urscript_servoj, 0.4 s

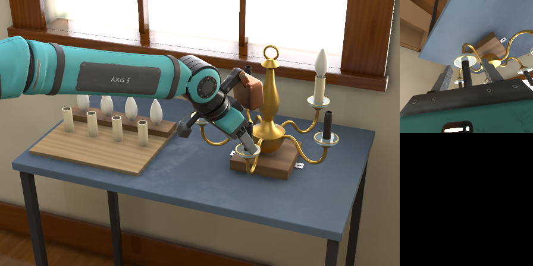R joints 37 -8 116 0 38 0, 561 -375 153, 44 -33 -84, 60 80 0, 68. Base. Camera -699 -711 912, 82 28 -49, 32 -95 -1
servoj([0.6425, -0.1317, 2.0313, -0.0015, 0.6586, 0.0034])
rq_move(97)
set_base([0.000, 0.000, 0.0000])

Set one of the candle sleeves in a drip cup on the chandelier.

servoj([0.5275, -0.2478, 2.0977, 0.0075, 0.6991, -0.0149])
rq_move(118)
set_base([0.000, 0.000, -0.0001])
